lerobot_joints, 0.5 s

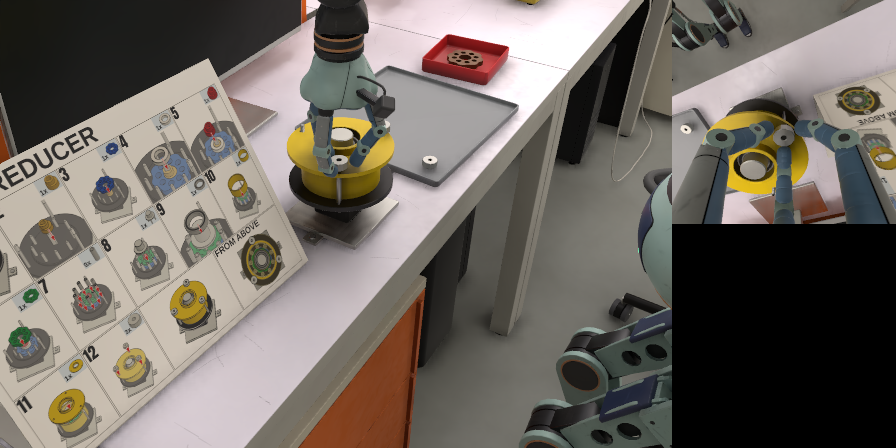R joints -28 29 102 -6 42 -6, 424 235 141, 0 0 -100, 79 62 0, 29, tips 0 -22 147, 20 11 147, -19 11 147. Torso joints 253. Base. Camera -3 918 657, 42 -67 -61, -85 -53 0
{"j1.pos": -27.9, "j2.pos": 28.6, "j3.pos": 101.8, "j4.pos": -6.4, "j5.pos": 41.8, "j6.pos": -5.7, "grip.pos": 20, "thumb_x.pos": 0.0, "thumb_y.pos": -22.0, "thumb_z.pos": 146.7, "index_x.pos": 19.7, "index_y.pos": 11.2, "index_z.pos": 146.9, "middle_x.pos": -19.3, "middle_y.pos": 11.4, "middle_z.pos": 146.6, "t1.pos": 253.3, "forward.pos": 0.0, "left.pos": 0.0, "turn_left.pos": 0.0}

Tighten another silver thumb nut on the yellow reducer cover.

{"j1.pos": -28.1, "j2.pos": 28.5, "j3.pos": 101.9, "j4.pos": -6.8, "j5.pos": 41.6, "j6.pos": -70.4, "grip.pos": 20, "thumb_x.pos": 0.0, "thumb_y.pos": -21.3, "thumb_z.pos": 146.7, "index_x.pos": 19.2, "index_y.pos": 10.5, "index_z.pos": 146.8, "middle_x.pos": -19.4, "middle_y.pos": 11.5, "middle_z.pos": 146.6, "t1.pos": 253.3, "forward.pos": 0.0, "left.pos": 0.0, "turn_left.pos": 0.0}
